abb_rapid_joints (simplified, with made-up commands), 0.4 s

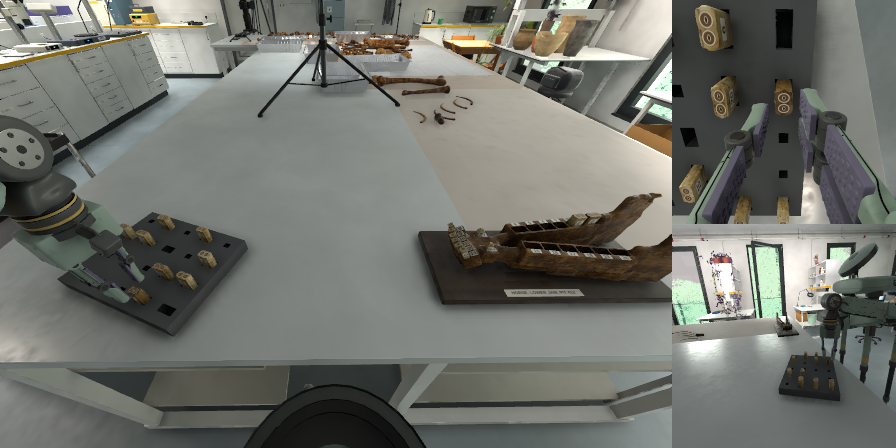R joints -110 105 72 106 70 103 111, 488 366 85, 0 0 -100, -93 36 0, 26. Torso joints 618. Base. Head -1 43. Camera 239 -1 452, 73 -1 -68, -1 -100 0
MoveAbsJ [-109.9,105.0,71.7,105.7,70.2,102.8,110.7], v10, fine, tool0;
g_MoveTo 26.2;
Set_torso [617.9];
Set_base [0.0,0.0,0.0];
Set_head [-0.5,43.0];

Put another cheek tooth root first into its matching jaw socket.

MoveAbsJ [-110.1,103.3,73.6,107.3,72.2,101.3,110.4], v60, fine, tool0;
